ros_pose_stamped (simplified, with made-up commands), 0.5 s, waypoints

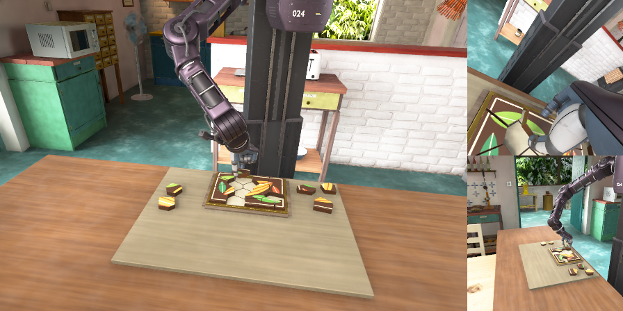R 320 -232 67, 0 0 -100, -79 61 0, 17, tips 13 18 104, 13 59 105, 6 38 52, -9 36 47, -18 35 43. Base. Camera 1005 -397 497, -86 18 -48, 19 98 4
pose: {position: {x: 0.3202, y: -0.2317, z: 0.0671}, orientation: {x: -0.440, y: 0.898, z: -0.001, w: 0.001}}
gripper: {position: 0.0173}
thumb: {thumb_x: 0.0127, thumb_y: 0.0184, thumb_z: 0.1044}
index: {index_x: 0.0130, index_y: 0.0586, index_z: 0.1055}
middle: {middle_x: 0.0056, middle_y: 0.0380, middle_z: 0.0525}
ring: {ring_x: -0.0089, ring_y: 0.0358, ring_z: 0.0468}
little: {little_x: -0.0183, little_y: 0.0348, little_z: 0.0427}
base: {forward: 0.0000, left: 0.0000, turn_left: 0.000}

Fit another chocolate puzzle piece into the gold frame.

pose: {position: {x: 0.3022, y: -0.2173, z: 0.0529}, orientation: {x: -0.467, y: 0.884, z: 0.003, w: 0.000}}
gripper: {position: 0.0022}
thumb: {thumb_x: 0.0137, thumb_y: 0.0303, thumb_z: 0.1022}
index: {index_x: 0.0143, index_y: 0.0467, index_z: 0.1025}
middle: {middle_x: 0.0056, middle_y: 0.0380, middle_z: 0.0524}
ring: {ring_x: -0.0090, ring_y: 0.0360, ring_z: 0.0465}
little: {little_x: -0.0179, little_y: 0.0348, little_z: 0.0427}
base: {forward: 0.0001, left: 0.0002, turn_left: 0.000}
